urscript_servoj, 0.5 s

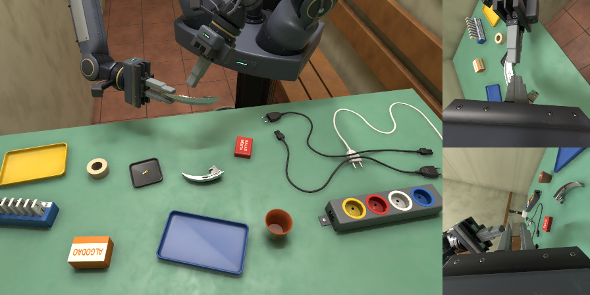R joints 18 62 17 92 63 65 -74, 497 14 948, 0 100 1, 28 1 -96, 14. L joints -48 23 -32 126 -66 0 165, 461 60 984, 58 -28 -77, -79 2 -61, 0. Torso joints 516. Camera 935 382 1436, -57 -29 -77, -48 88 2
servoj([0.3212, 1.0831, 0.2960, 1.6073, 1.1068, 1.1326, -1.2890]) # right
rq_move(223) # right
servoj([-0.8405, 0.4067, -0.5527, 2.2044, -1.1538, 0.0080, 2.8751]) # left
rq_move(255) # left
set_torso([0.516])

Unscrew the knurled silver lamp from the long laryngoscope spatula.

servoj([0.3220, 1.0839, 0.2965, 1.6071, 1.1076, 1.1337, -1.2894]) # right
rq_move(255) # right
servoj([-1.3550, 0.7552, -1.1435, 2.2768, -0.7404, -0.3814, 2.8891]) # left
